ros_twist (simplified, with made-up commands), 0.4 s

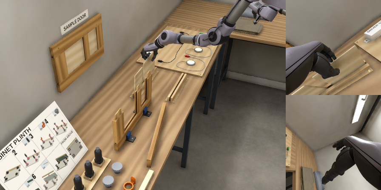R 391 -295 1224, 57 -59 -57, 76 12 64, 96, tips 15 -12 123, 26 105 124, 5 106 125, -16 106 122, -40 102 103. L 566 424 1013, 9 5 -99, -89 -45 -10, 30, tips 15 -24 124, 22 -69 126, 5 -69 125, -11 -40 66, -27 -38 60. Base. Camera -794 1498 2010, 64 -48 -60, -60 -80 1

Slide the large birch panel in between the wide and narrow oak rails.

right_twist: {linear: {x: 0.000, y: 0.000, z: 0.000}, angular: {x: 0.00, y: 0.00, z: 0.00}}
right_gripper: {position: 0.096}
right_thumb: {thumb_x: 0.000, thumb_y: 0.000, thumb_z: 0.000}
right_index: {index_x: 0.000, index_y: 0.000, index_z: 0.000}
right_middle: {middle_x: 0.000, middle_y: 0.000, middle_z: 0.000}
right_ring: {ring_x: 0.000, ring_y: 0.000, ring_z: 0.000}
right_little: {little_x: 0.000, little_y: 0.000, little_z: 0.000}
left_twist: {linear: {x: 0.001, y: 0.003, z: -0.004}, angular: {x: 0.00, y: 0.00, z: 0.00}}
left_gripper: {position: 0.030}
left_thumb: {thumb_x: 0.000, thumb_y: 0.000, thumb_z: 0.000}
left_index: {index_x: 0.000, index_y: 0.000, index_z: 0.000}
left_middle: {middle_x: 0.000, middle_y: 0.000, middle_z: 0.000}
left_ring: {ring_x: 0.000, ring_y: 0.000, ring_z: 0.000}
left_little: {little_x: 0.000, little_y: 0.000, little_z: 0.000}
cmd_vel: {linear: {x: 0.000, y: 0.000}, angular: {z: 0.000}}
